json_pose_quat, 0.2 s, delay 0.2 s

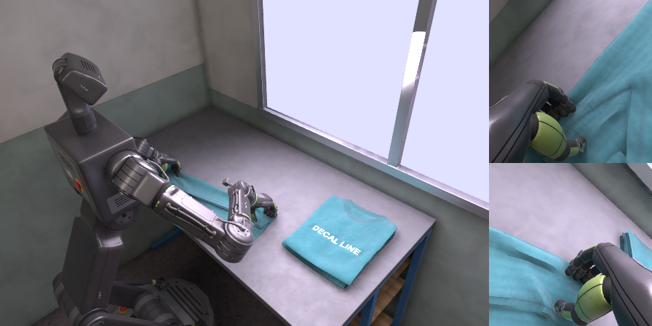R 455 -258 18, -1 1 -100, 100 -5 -1, 40, tips 15 19 124, 21 74 125, 4 74 125, -13 75 122, -28 77 109. L 350 217 20, -4 1 -100, -100 7 4, 40, tips 16 -20 125, 21 -74 126, 4 -75 125, -12 -75 122, -28 -76 109. Base. Camera -240 -1030 1061, 51 62 -60, 73 -68 -7
{"right": {"position": [0.455, -0.258, 0.018], "rotation": [0.007, -0.724, -0.689, 0.003], "gripper": 0.040, "thumb": [0.015, 0.019, 0.124], "index": [0.021, 0.074, 0.125], "middle": [0.004, 0.074, 0.125], "ring": [-0.013, 0.075, 0.122], "little": [-0.028, 0.077, 0.109]}, "left": {"position": [0.350, 0.217, 0.020], "rotation": [0.010, 0.681, -0.732, -0.015], "gripper": 0.040, "thumb": [0.016, -0.020, 0.125], "index": [0.021, -0.074, 0.126], "middle": [0.004, -0.075, 0.125], "ring": [-0.012, -0.075, 0.122], "little": [-0.028, -0.076, 0.109]}, "base": [0.000, 0.000, 0.000]}

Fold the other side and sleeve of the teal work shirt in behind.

{"right": {"position": [0.463, -0.258, 0.018], "rotation": [0.007, -0.738, -0.675, 0.006], "gripper": 0.041, "index": [0.021, 0.076, 0.125], "middle": [0.004, 0.075, 0.125]}, "left": {"position": [0.379, 0.223, 0.018], "rotation": [0.010, 0.663, -0.749, -0.016], "gripper": 0.042, "thumb": [0.015, -0.020, 0.124], "index": [0.021, -0.078, 0.126], "middle": [0.004, -0.076, 0.125], "little": [-0.027, -0.077, 0.109]}}
